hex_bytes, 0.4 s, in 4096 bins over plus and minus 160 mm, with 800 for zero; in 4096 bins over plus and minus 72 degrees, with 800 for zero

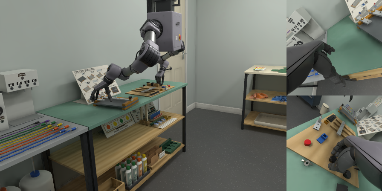R 162 513 2359, 0 100 0, -58 0 -81, 31, tips 15 24 124, 23 70 125, 5 70 125, -11 40 66, -27 37 59. L -281 408 1466, 0 100 0, 93 0 -36, 96, tips 15 12 123, 26 -105 124, 5 -106 125, -16 -106 122, -40 -102 103. Base. Camera 541, -1 26 97, 100 4 0

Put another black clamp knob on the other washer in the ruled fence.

7F97FC804800800800C8A7FF8618007FB7B98008007B27FD800800800800800800800800800800800800000800800800800800800800800800800800800800800800800800800
